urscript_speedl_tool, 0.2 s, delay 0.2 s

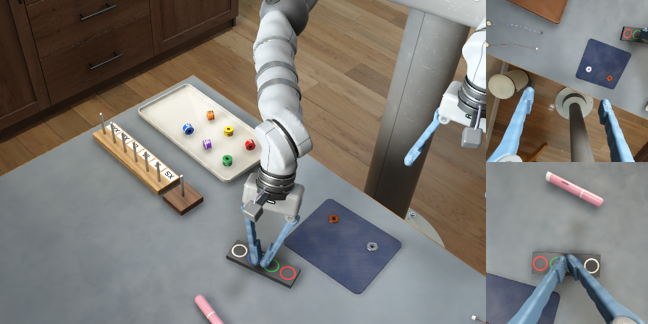R 58 893 649, -10 96 -26, -95 -2 30, 0. L 368 701 688, 0 100 0, -85 0 53, 124. Camera 920, 2 71 71, 100 -3 0

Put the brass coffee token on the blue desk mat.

speedl(in_tool([0.005, 0.007, -0.030, 0.07, -0.03, 0.02]), a=5) # right
rq_move(218) # right
speedl(in_tool([0.000, 0.000, 0.000, 0.00, 0.00, 0.00]), a=5) # left
rq_move(0) # left
